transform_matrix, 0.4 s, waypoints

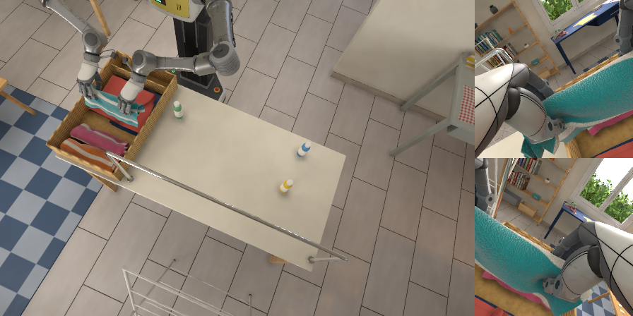R 685 -85 1062, 24 11 -97, 97 0 24, 18, tips 16 34 134, 25 69 135, 6 69 135, -11 66 132. L 684 71 1061, 24 -10 -97, -97 0 -24, 16, tips 16 -37 133, 25 -69 135, 6 -70 135, -11 -66 132. Base. Camera 1134 673 2218, -35 -5 -93, -39 92 10
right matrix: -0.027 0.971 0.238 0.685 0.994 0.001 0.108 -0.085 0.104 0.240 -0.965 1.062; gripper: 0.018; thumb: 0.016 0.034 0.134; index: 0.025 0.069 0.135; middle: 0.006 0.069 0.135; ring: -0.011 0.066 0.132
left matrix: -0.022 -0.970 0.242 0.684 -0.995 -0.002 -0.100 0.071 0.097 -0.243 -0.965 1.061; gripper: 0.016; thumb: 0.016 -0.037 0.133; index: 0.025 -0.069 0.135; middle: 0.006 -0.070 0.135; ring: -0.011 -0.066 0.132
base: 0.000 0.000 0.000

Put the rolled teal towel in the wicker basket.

right matrix: -0.026 0.971 0.239 0.685 0.995 0.001 0.105 -0.083 0.101 0.241 -0.965 1.062; gripper: 0.004; thumb: 0.017 0.044 0.131; index: 0.024 0.063 0.133; middle: 0.006 0.066 0.134; ring: -0.011 0.063 0.131
left matrix: -0.024 -0.970 0.244 0.684 -0.995 -0.002 -0.103 0.073 0.100 -0.245 -0.964 1.061; gripper: 0.002; thumb: 0.016 -0.043 0.131; index: 0.024 -0.063 0.133; middle: 0.006 -0.068 0.134; ring: -0.011 -0.065 0.131
base: 0.000 -0.053 -0.001
